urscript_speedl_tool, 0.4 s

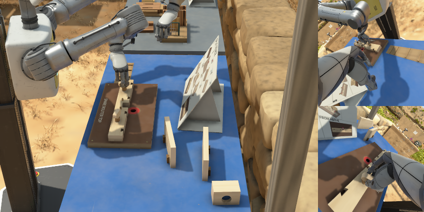R -175 1046 1824, 0 100 -1, 23 -1 -97, 13, tips 16 32 134, 25 60 135, 6 63 135, -11 44 65. L 11 950 2093, 0 100 0, 55 0 84, 19, tips 16 -25 122, 17 -76 124, 7 -47 80, -11 -44 71. Camera 1923, -1 54 84, 100 1 0

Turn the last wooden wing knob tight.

speedl(in_tool([-0.004, -0.003, 0.000, 0.02, 0.00, 0.95]), a=5) # right
rq_move(254) # right
set_thumb([-0.003, 0.001, -0.001]) # right
set_index([0.000, 0.000, 0.000]) # right
set_middle([0.000, 0.000, 0.000]) # right
set_ring([0.000, 0.003, -0.007]) # right
speedl(in_tool([0.000, 0.000, 0.000, 0.00, 0.00, 0.00]), a=5) # left
rq_move(207) # left
set_thumb([0.000, 0.000, 0.000]) # left
set_index([0.000, 0.000, 0.000]) # left
set_middle([0.000, 0.000, 0.000]) # left
set_ring([0.000, 0.000, 0.000]) # left
